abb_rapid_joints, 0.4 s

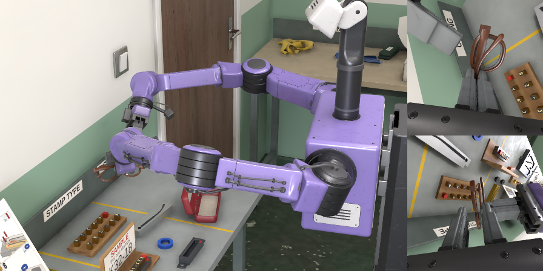R joints 100 23 75 51 122 82 145, 657 -60 212, 0 70 -71, -49 62 61, 24. L joints 108 25 63 77 121 32 -120, 672 3 190, 43 -63 -65, -38 52 -76, 6. Torso joints 732. Base. Camera -28 1593 1074, 25 -87 -42, -96 -27 -1
T_ROB_R: MoveAbsJ [100.1,22.9,75.2,51.4,122.4,82.1,145.2], vmax, fine, tool0;
T_ROB_R: g_MoveTo 24.3;
T_ROB_L: MoveAbsJ [108.0,25.4,62.5,77.3,120.8,31.6,-120.1], vmax, fine, tool0;
T_ROB_L: g_MoveTo 6.1;
Set_torso [732.4];
Set_base [0.0,0.0,0.0];

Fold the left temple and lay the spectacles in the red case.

T_ROB_R: MoveAbsJ [104.9,30.1,74.2,61.1,117.2,85.7,127.8], vmax, fine, tool0;
T_ROB_L: MoveAbsJ [123.4,15.0,46.7,85.9,120.3,28.9,-87.5], vmax, fine, tool0;
T_ROB_L: g_MoveTo 5.4;
Set_base [-0.1,0.0,0.0];
